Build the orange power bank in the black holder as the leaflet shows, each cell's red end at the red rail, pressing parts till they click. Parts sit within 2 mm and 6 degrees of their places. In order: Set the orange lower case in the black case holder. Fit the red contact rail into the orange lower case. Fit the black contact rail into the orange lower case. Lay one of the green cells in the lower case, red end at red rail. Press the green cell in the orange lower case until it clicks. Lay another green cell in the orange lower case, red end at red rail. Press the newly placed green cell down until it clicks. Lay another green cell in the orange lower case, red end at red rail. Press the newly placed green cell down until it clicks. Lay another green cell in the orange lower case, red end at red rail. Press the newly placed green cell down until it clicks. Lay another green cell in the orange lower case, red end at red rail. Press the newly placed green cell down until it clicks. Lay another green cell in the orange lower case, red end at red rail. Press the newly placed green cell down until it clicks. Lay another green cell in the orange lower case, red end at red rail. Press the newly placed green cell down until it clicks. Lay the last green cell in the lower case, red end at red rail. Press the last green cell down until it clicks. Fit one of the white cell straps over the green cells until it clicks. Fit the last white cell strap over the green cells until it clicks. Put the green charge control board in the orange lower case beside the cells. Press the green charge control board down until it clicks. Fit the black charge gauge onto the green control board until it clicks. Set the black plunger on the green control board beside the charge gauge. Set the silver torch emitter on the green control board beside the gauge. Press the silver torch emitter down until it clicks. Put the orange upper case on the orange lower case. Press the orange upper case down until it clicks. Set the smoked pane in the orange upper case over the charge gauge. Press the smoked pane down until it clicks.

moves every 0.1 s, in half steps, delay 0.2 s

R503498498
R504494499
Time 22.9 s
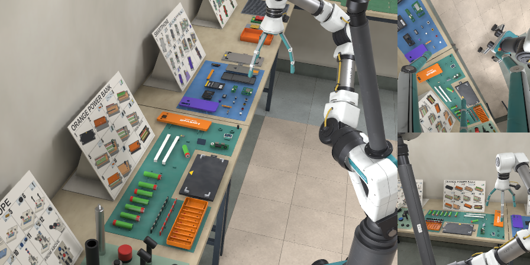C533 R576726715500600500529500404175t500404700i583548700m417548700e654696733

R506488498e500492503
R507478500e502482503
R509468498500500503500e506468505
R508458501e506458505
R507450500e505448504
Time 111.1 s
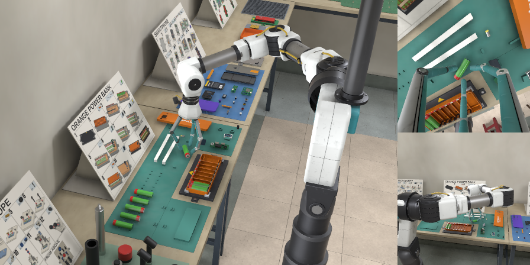C533 R506800682500600501598500522038t500475699i522513700m478513699e585699714

Rt500507500i493496500m507496500
Rt500511500i490494500m510494500
R503498498t500503500i495497499m505497499
Rt500515494i480488491m520488491
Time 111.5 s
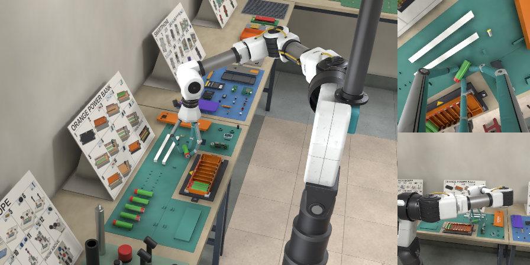C533 R506802682500600501598500522024t500481699i516509700m484509700e584700714

Rt500531486i463477479m537478479
Rt500542479i457472472m543473472
Rt500539481i462473473m537474474
Rt500539482i461471473m539472473
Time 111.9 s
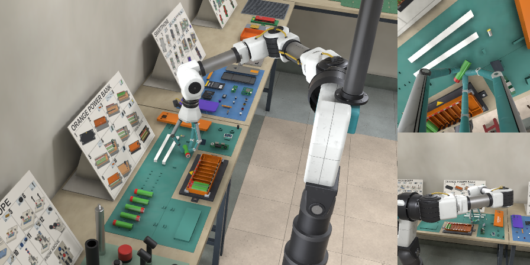C533 R507802682500600501598500522010t500484697i504508696m496508695e584700714

hold
hold
R500478497498512501500
R502460493498524501500
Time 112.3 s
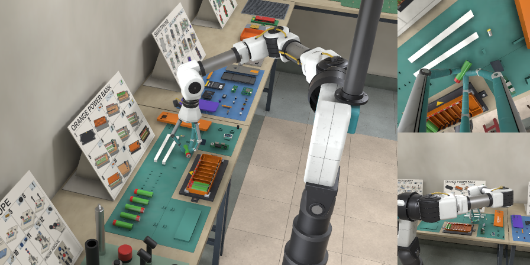C533 R507802682500600501598500522009t500486696i503509696m496509696e584700714

R508444477496550501500
R513444455493574500500
R518458431490592500500e511490504
R522476416490602500500e504494502
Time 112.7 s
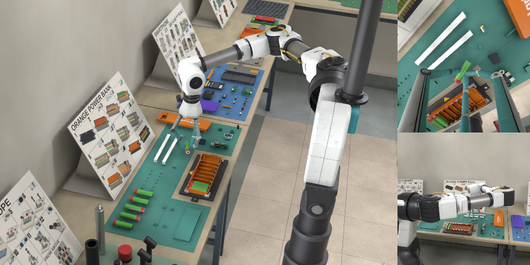C533 R507794678499600498600501497009t500486696i503509696m496509695e586698714

R526492408489606496500
R525498404488606494500
R525498404487606492500
R526498402487606492500
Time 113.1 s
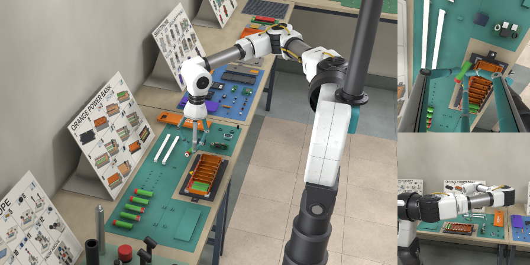C533 R511792663497600493579498439009t500486696i503509696m496509695e586698714

R528498404487606492500
R526498405487606490500
R525498411486600488500e485512494
R523500418486590488500e484510492
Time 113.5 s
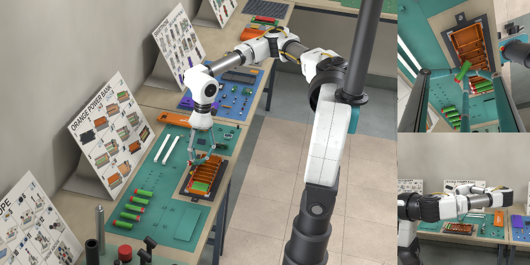C533 R516792647496599488527489404009t500486696i503509696m496509696e583701713

R519504436488572491500
R514506452491554492500
R508504471494532495500
R504500485
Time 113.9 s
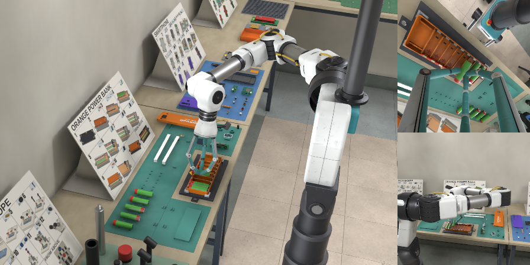C533 R519792634495598483480482404010t500486696i503509696m496509696e580703712

hold
hold
hold
hold
hold
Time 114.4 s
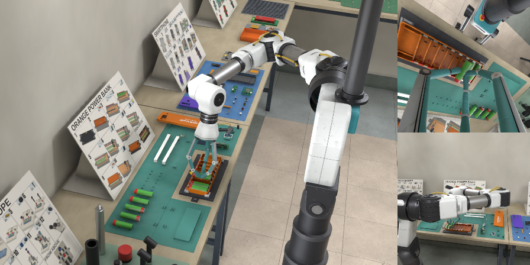C533 R519793633495598481474481405010t500486696i503509696m496509696e580703711

hold
R502508499501498502500
R502516499501496502500
R502518499
R502514499
R502512499
